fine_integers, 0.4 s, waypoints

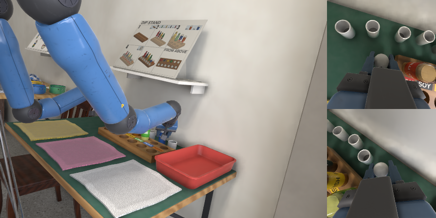R 738 7 50, 47 52 -71, 74 -67 0, 40. L 641 295 50, 61 6 -79, 9 -100 -1, 40. Base. Camera -108 -700 384, 74 64 -19, 67 -73 15
73784,749,5016,-24202,-10776,-10008,4005,64059,29515,4985,-29355,-1282,-10110,3966,0,0,0

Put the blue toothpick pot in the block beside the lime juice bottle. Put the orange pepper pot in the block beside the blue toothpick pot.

73707,741,5022,-24203,-10772,-10013,3405,64089,29520,5017,-29355,-1280,-10117,3433,12,-2,0
